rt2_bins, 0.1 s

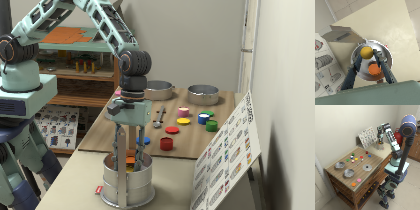R 508 -393 953, -4 -20 -98, -99 14 1, 43. Base. Camera 748 -1457 1552, -14 92 -36, 99 16 2

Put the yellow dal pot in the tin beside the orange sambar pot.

0 128 128 128 128 128 128 151 128 128 128
